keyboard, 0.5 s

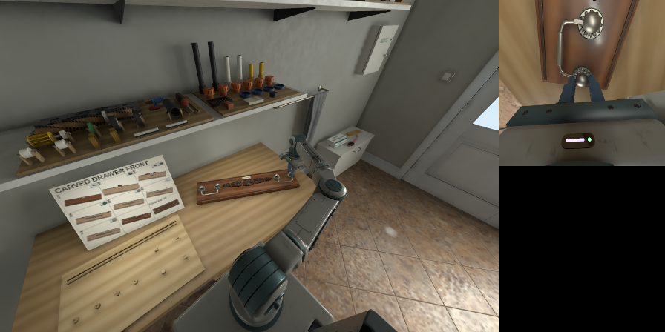R 255 706 737, 0 100 0, -43 0 90, 24. Base. Camera 766, 0 67 75, 100 0 0

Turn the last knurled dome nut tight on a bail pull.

> k1 e59 x14
